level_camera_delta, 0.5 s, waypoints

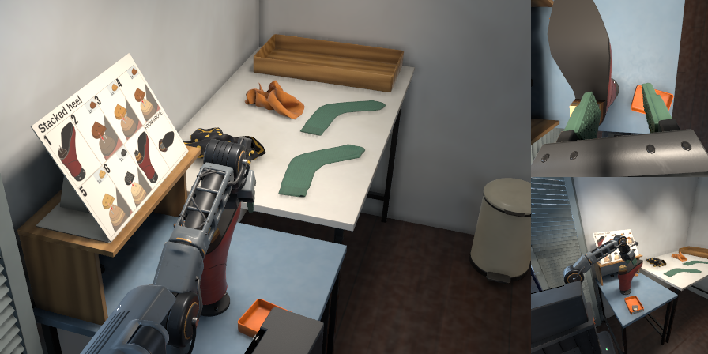R -57 858 1250, 10 88 47, 99 -4 -12, 56. Base. Camera 1159, 1 53 84, 100 -1 0

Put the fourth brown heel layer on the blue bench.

R428517489487523508500 B500500500
